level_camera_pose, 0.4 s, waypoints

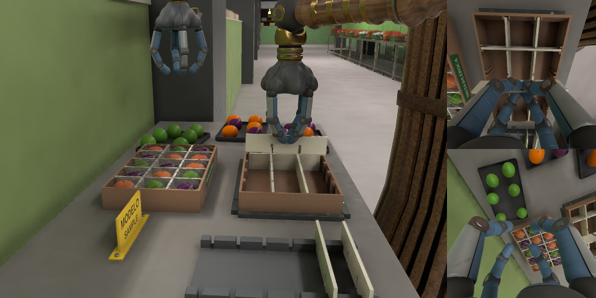R -127 116 1228, 0 100 0, 28 0 -96, 56, tips 0 -38 179, 38 0 179, 0 38 179, -38 0 179. L 153 256 979, 1 100 -1, 75 0 66, 6, tips 0 12 178, 12 1 178, -1 -14 177, -13 -1 178. Camera 1195, 0 28 96, 100 0 0
R468529557500600500528500404056t500500500i500500500m500500500r500500500 L538564495501600499575500566006t500500500i500500500m500500500r500500500

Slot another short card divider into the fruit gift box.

L539567496500600500577500564000t499486492i480497487m504517490r521508486
